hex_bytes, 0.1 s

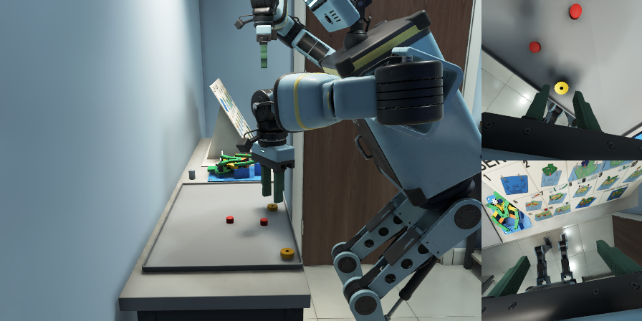R 78 36 1353, 0 100 0, 5 0 100, 110. L 66 316 842, 0 100 0, -47 0 88, 39. Base. Camera 1181, -1 27 96, 100 3 0

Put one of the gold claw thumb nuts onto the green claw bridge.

8008008008008008000007FE7FD835800800800A55800800800
